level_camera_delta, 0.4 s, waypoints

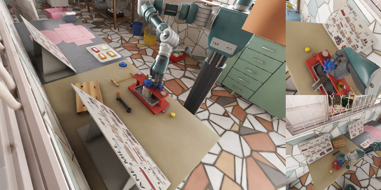R 134 451 553, 0 100 0, -36 0 -93, 20, tips 15 29 124, 23 65 125, 6 64 125, -10 43 56, -22 42 51. Base. Camera 592, 8 71 70, 99 -11 0

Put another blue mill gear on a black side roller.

R501502500500500500485t500510497i500496499m500494498r500500500l500500500 B500500500
